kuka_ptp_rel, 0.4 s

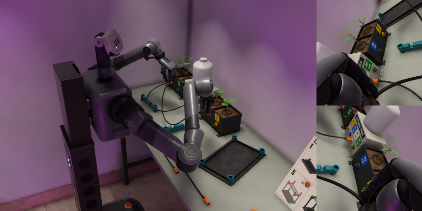R joints 33 63 -20 135 71 -79 16, 497 -140 196, 4 -3 -100, 69 73 0, 7, tips 17 30 123, 24 53 124, 6 54 125, -13 42 57. L joints 16 65 4 128 85 -83 -9, 496 255 196, 3 2 -100, -62 78 0, 7, tips 16 -32 124, 24 -55 125, 6 -57 125, -13 -42 57. Torso joints 590. Base. Camera -300 -1311 1060, 36 78 -51, 90 -43 -1

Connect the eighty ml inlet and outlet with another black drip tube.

R: PTP_REL {A1 14.31, A2 -11.37, A3 -12.63, A4 -6.41, A5 -1.01, A6 -1.40, A7 -3.58}
R: GRIP(0.0)
L: PTP_REL {A1 2.79, A2 0.29, A3 3.07, A4 -10.26, A5 10.60, A6 -6.73, A7 -20.07}
L: GRIP(0.0)
